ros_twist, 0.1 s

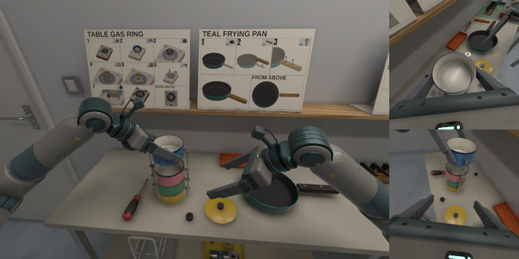R 530 -41 183, 29 65 -70, 91 -41 0, 128. L 613 144 222, 47 -53 -70, -75 -67 0, 115. Base. Head 5 28. Camera 146 9 562, 88 8 -47, 9 -100 0

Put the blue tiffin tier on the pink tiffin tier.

right_twist: {linear: {x: 0.000, y: 0.000, z: 0.000}, angular: {x: 0.00, y: 0.00, z: 0.00}}
right_gripper: {position: 0.128}
left_twist: {linear: {x: -0.001, y: 0.000, z: -0.095}, angular: {x: 0.00, y: 0.00, z: 0.00}}
left_gripper: {position: 0.105}
cmd_vel: {linear: {x: 0.000, y: 0.000}, angular: {z: 0.00}}
head: {pan: 0.00, tilt: 0.00}
